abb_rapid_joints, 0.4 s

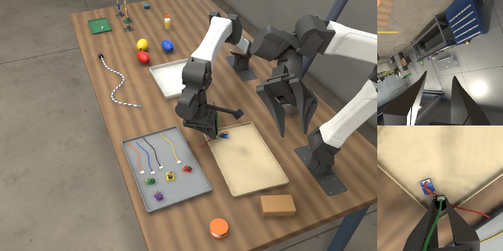R joints 48 50 56 77 84 80, 323 76 25, -11 3 -99, 53 84 -3, 21. L joints 20 -26 102 78 159 27, 264 385 305, 48 82 -33, -61 58 54, 50. Camera 643 844 834, -21 -70 -68, -95 30 -2
T_ROB_R: MoveAbsJ [47.5,50.1,56.1,76.6,84.3,79.8], vmax, fine, tool0;
T_ROB_R: g_MoveTo 20.8;
T_ROB_L: MoveAbsJ [20.4,-25.9,101.8,77.6,158.6,26.9], vmax, fine, tool0;
T_ROB_L: g_MoveTo 49.7;

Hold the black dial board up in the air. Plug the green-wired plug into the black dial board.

T_ROB_R: MoveAbsJ [47.5,50.8,56.1,76.6,84.4,79.8], vmax, fine, tool0;
T_ROB_R: g_MoveTo 16.1;
T_ROB_L: MoveAbsJ [18.7,-26.0,101.6,77.6,158.6,26.9], vmax, fine, tool0;
